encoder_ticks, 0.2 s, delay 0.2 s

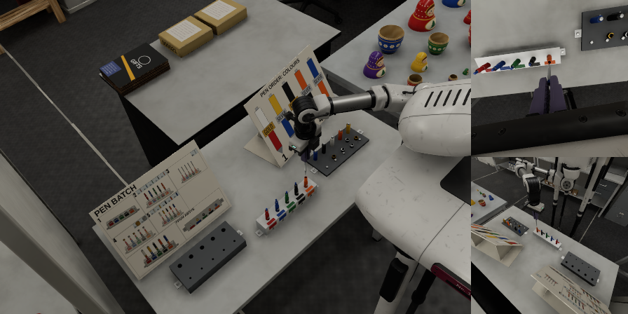R joints 73 98 -76 130 -75 96 -126, 591 -41 216, 0 -1 -100, 8 -100 1, 5. Torso joints 658. Base. Camera -41 640 1362, 54 -35 -77, -66 -74 -13
2875,3160,1184,3529,1192,3138,618,5,658,0,0,2048

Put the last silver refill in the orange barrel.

2877,3137,1137,3544,1145,3116,621,0,658,0,0,2048
